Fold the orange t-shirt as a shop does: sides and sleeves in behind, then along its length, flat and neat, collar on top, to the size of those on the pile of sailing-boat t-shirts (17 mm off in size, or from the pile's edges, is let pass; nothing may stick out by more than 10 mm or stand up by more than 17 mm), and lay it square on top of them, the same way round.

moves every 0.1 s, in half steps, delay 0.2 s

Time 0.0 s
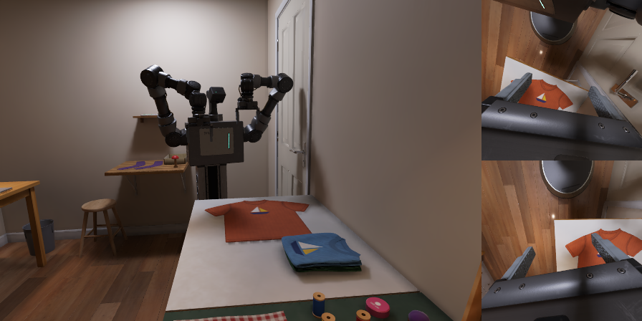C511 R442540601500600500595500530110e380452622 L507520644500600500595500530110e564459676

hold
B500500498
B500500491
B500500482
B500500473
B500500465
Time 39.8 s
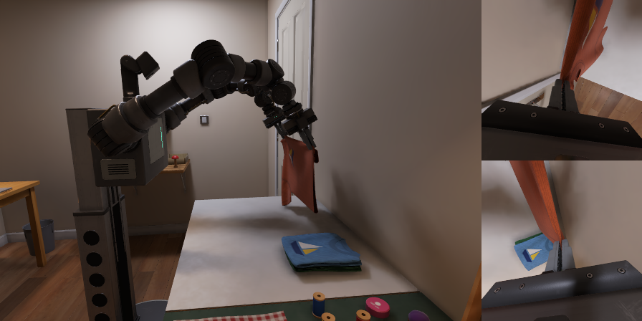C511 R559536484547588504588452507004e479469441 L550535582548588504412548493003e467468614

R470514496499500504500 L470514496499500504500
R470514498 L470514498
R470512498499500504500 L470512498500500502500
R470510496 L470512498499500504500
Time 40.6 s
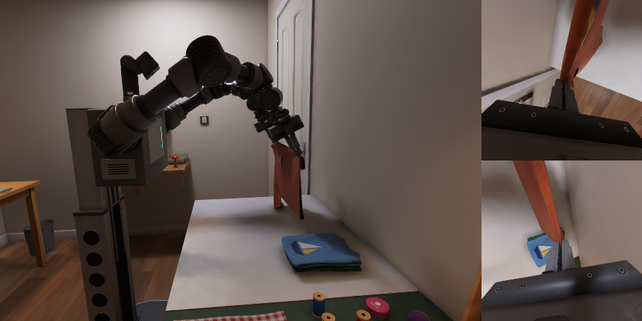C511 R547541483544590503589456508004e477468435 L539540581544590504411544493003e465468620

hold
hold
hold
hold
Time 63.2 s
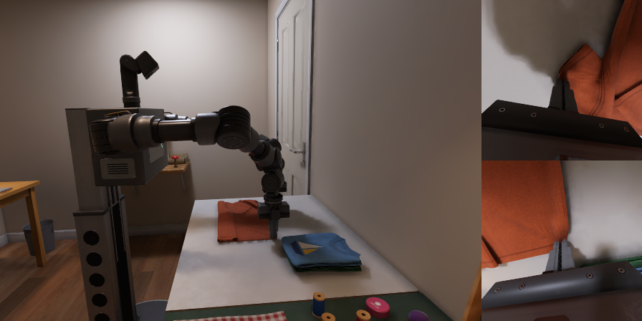C511 R525617481500600500600500508003e492513442 L536617559500600500400500491002e487519586

R500492500 L504480502
R498488500 L504474501498500498500
R496486499 L502474502
R498484500 L504472502500500500500
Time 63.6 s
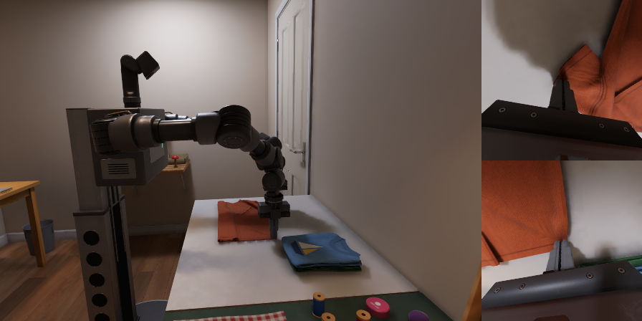C511 R525616481499600500600501508002e492512442 L536614559500600500400500492002e487517587

R498484500 L506474503
R498486500 L506474503
R496486499 L506474503
R496486499 L504472502
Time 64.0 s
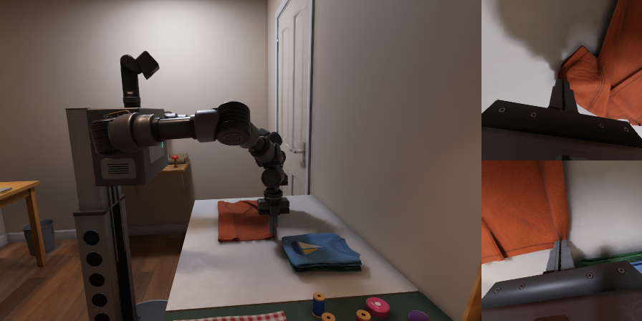C511 R525613481500600500600500508002e492509441 L537608560500600500400500491002e487513587

R496486499 L503474504
R496486499 L505474505
R496486499 L506476503
R498490500 L504482502
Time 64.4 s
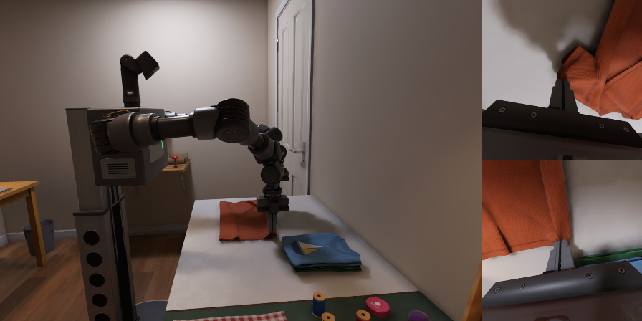C511 R524610481500600500600500508002e492507440 L538603560500600500400500492002e487509587

R498494500 L502488502
hold
hold
hold
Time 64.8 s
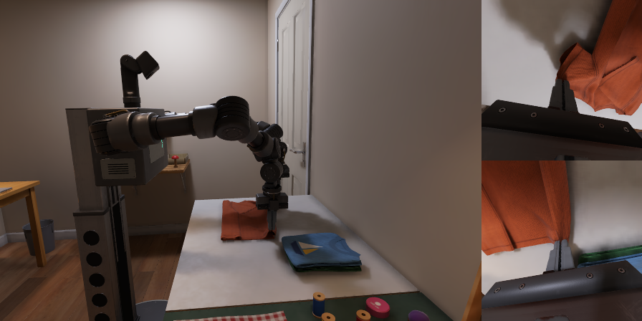C511 R524608481499600500600501508002e491506440 L539600561500600500400500492002e487508587

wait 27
R498498500501500496500 L496492499500500498500
R498498500501500494500 L492486499501500496500
R498498500501500492500 L486476500501502494500
R498498500502500488500 L482470502501502492500
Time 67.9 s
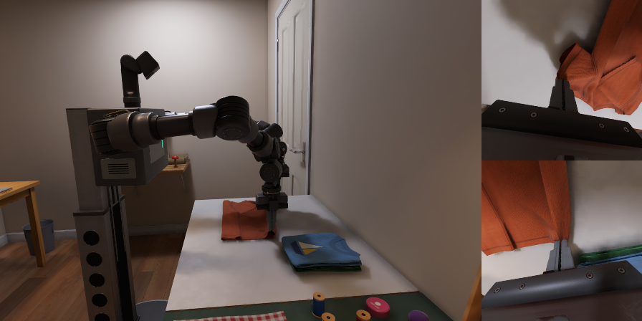C511 R523608481502600500600498508002e491506439 L538599561501600500400501492002e487506589

R498496502502500486500 L477468503501500490500
R496496501502500486500 L473468503501500490500
R496498499502500484500 L469470502501500490500
R496500499502500484500 L470472500499500490500
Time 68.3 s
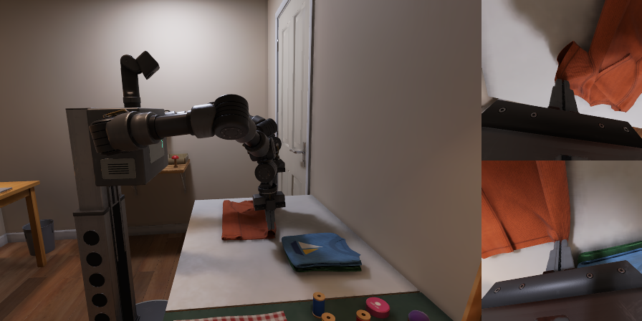C511 R523608481510599501599490508002e491505436 L534593561508600501401508492002e485500597

R496500499502500484500 L470476500500500488500
R496498499502500486500 L468476500502500486500
R494498499502500486500 L466480502502500486500
R496498499502500484500 L466480502502500486500
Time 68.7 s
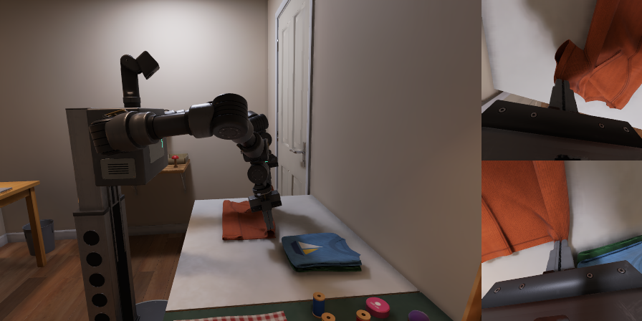C511 R522608481521598502597479508002e490505432 L528587561517599501402517492002e482495605

R496500501502500484500 L466484502502500486500
R494500501502500486500 L466486502502500488500
R494500499499500490500 L472490500501500490500
R498500500499500494500 L480494499501500494500
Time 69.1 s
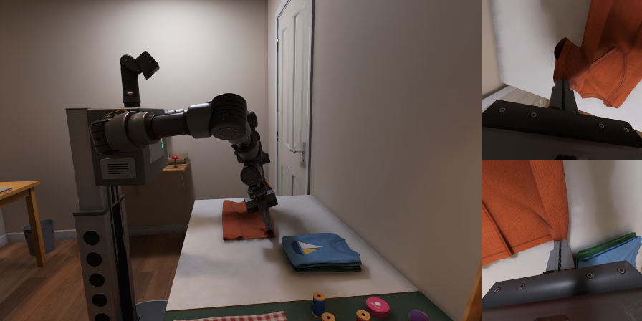C511 R521608481531595503595468508002e489505430 L520584562527596502404527493002e480491610

R500500500501500496500 L490498501
hold
L500500500500500500500
hold
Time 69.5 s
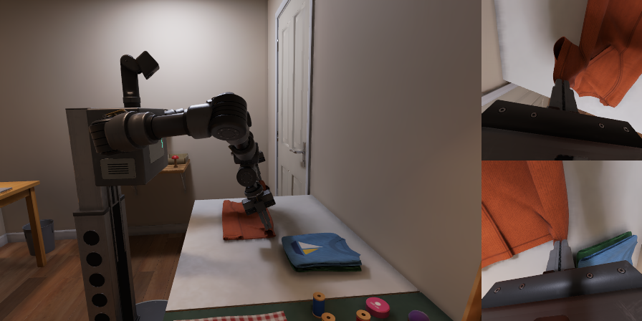C511 R521608481535594503593465508002e489505430 L518583562529596503405529493002e479490611

hold
R498498500 L492500499500500498500
R496498501501500496500 L486502500501500496500
R492496501501500494500 L478504499501500492500
R488496500499500492500 L472508498499500490500
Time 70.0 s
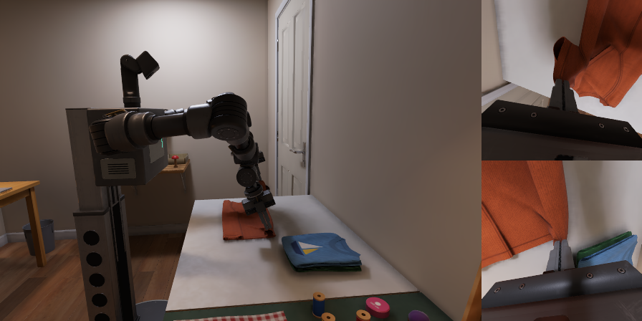C511 R521607481535594504593465508002e489505430 L517583561530595503405530493002e479490611

R486494500499500490500 L466510498500500488500
R484496500502502488500 L464514499502498488500
R484498500502502488500 L464516497502498486500
R484500498499500490500e502512502 L466516498502500486500
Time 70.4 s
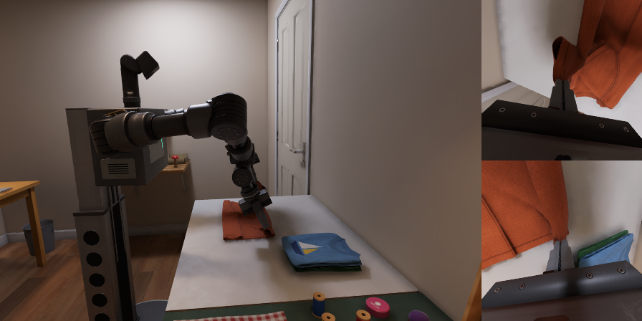C511 R518607481541591504591459508002e489505430 L511585561537593503408537493002e479491611

R484500498499500490500e502518500 L466518498502500488500
R484500500502500488500e502520498 L468522500501500490500
R484500500502500488500e503516504 L468524498501500492500
R484504500502500488500 L470526498501500492500
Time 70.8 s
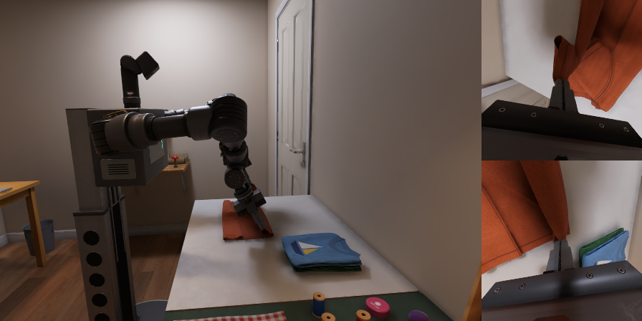C511 R515606481548588504588452507002e490508430 L504589561546589504411546492002e481493607

R484506500500500488500 L472528498501500490500e514514453
R484508500499500490500 L472530498501500490500e514506439
R486508500501500490500 L476528499501500490500e512504433
R486508500501500490500 L478526499501500492500e510512437
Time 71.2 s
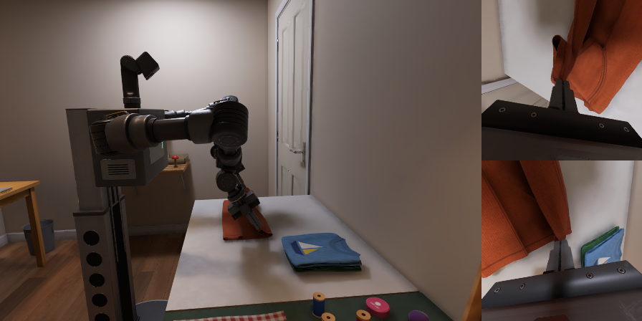C511 R512607481555583504583445507002e491510433 L498594561551586504415552493002e484496598

R488508500501500492500 L484522498501500494500
L488516498501500496500
R498502500500500498500 L494508501
hold
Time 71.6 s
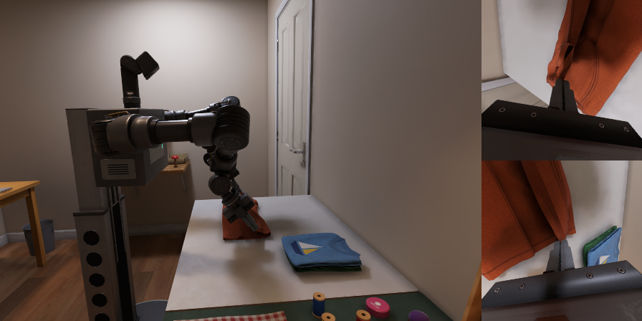C511 R509609481560580505580440506002e491513435 L494599560556583504418556493002e486499588

hold
hold
hold
hold
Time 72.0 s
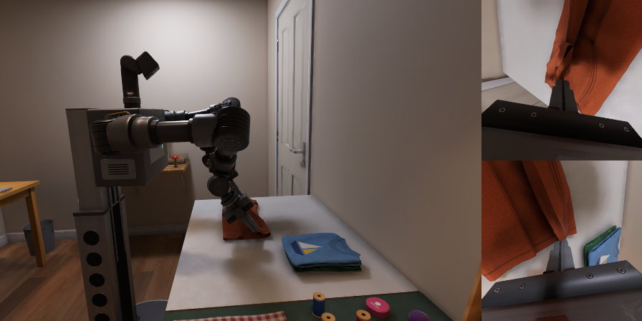C511 R509609481560580505580440506002e491513435 L493600561556583505418557493002e486499587

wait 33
R498502500 L498504500
R496504499500500498500 L496510501
R496508501 L494518501
R494508501501500496500 L492520501
R492510501 L490522501e503518476
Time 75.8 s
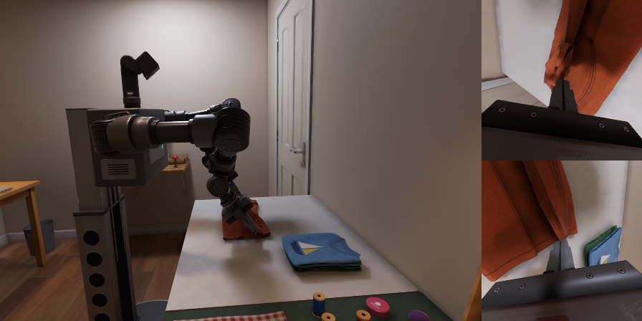C511 R508610481561579505579439506002e491514436 L493602561556583505418556493002e486501586

R492508501501500496500 L488522502e502514468
R492508501 L486522502e501512462
R490508499500500498500 L484520502e500512466
R488508498500500498500 L484520502e500518466
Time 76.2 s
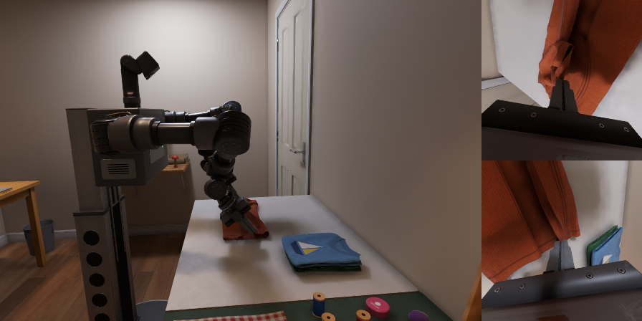C511 R507612481562578505578437506002e492516438 L490607561557582505418557493002e487505581

R488508500 L482518500
R490506501498500498500 L482516502
R490504501499500496500 L482514502
R490504499 L484512502
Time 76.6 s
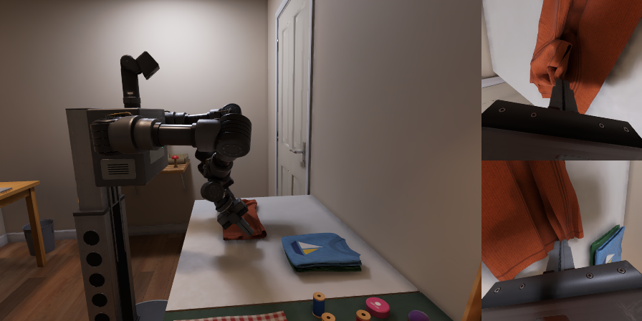C511 R505613481563577505577436506002e492518442 L487610561556582504418557493002e487508575

L488508500
R498502500 L494504499
hold
hold
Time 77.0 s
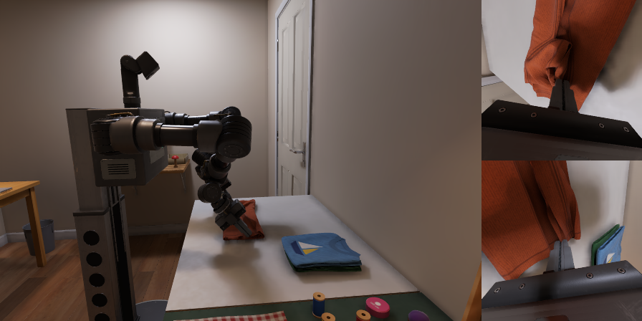C511 R503614481564576505576435507002e493519445 L484612561556582504418557493002e486511570

hold
hold
hold
hold
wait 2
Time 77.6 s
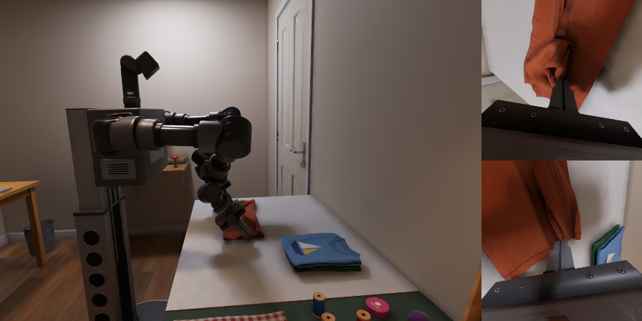C511 R503614481564576505576435507002e493520445 L484612561556582504418557493002e486511570

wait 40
R500496500 L502494500
R502494500502500502500 L504486501500500502500
R502492500501500504500 L508480501
R504490499499500506500 L512474502499500504500
R506490499499500508500 L516470500499500506500
R508486501499500508500 L520464501499500506500
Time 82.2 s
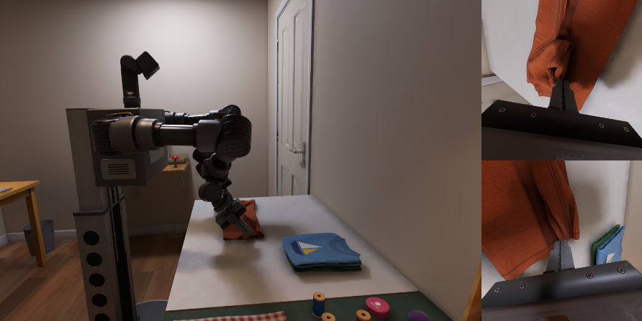C511 R504613481563578505577437506002e492518442 L486609561555583504417556493002e487506576

R510484501499500508500 L522460503499500506500
R512484500499500510500 L526456503499500508500
R514482500500500512500 L530454502499500508500
R516482500500500512500 L532452500499500510500
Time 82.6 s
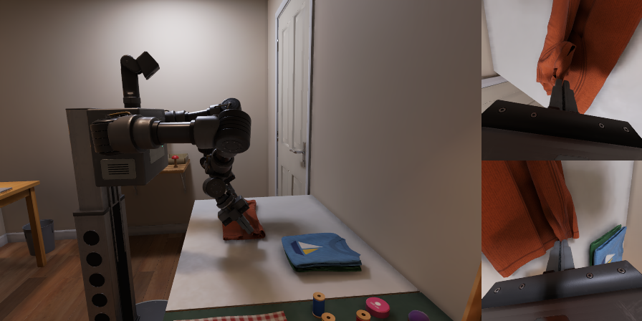C511 R505610481558581504581442507002e491513436 L490602562552586504415552493002e485496589

R516482500500500512500 L534454500501500510500
R518482500498500512500 L536456503499500510500
R518484500498500514500 L538460503499500510500e479464542
R520484501500500516500 L540460503498500512500
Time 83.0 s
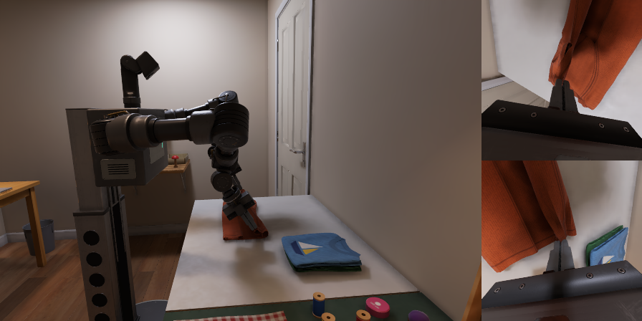C511 R509607481551586504586449506002e490509431 L497592562546589504411546493002e481488602

R520482501500500516500 L540460501498500512500
R522482501500498516500 L540460499498500512500
R524482501498498518500 L542462501498500514500
R526484501498500518500 L544466504498500514500
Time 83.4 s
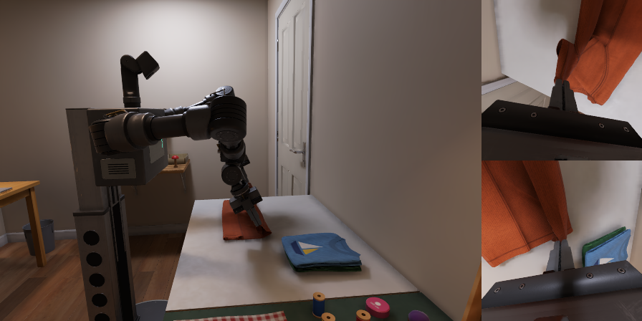C511 R513603481541591504591459507002e489505427 L505584562538592503408538492002e477482608

R524488501498502518500 L544474504498500514500
R524492501498500516500 L542482501498500512500
R524496499498500516500 L542490501498500512500
R522502501498500516500 L542500501500500512500
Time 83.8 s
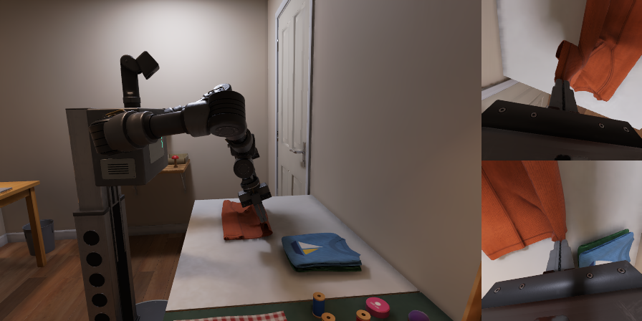C511 R518600481529596503595471508002e488502428 L514578563529596502405529492002e476480610

R522506501498500516500 L544512504501500510500
R522510501498500516500 L544520504499498510500
R522514501498500516500 L544526504499498510500
R520516503500500516500 L542530503499500510500
